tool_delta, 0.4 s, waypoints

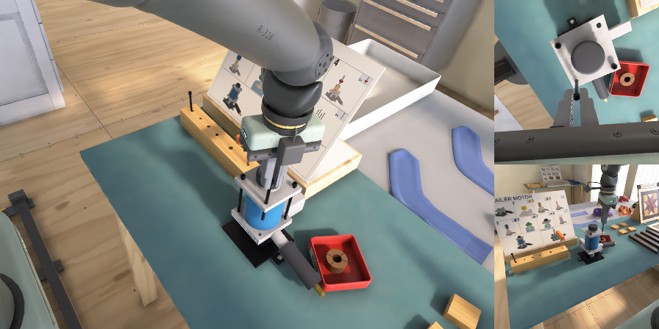R 79 417 384, -1 100 -1, 95 1 31, 8. Camera 1474, 7 71 70, 100 -9 0

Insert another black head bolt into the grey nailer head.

R500501545500500500492
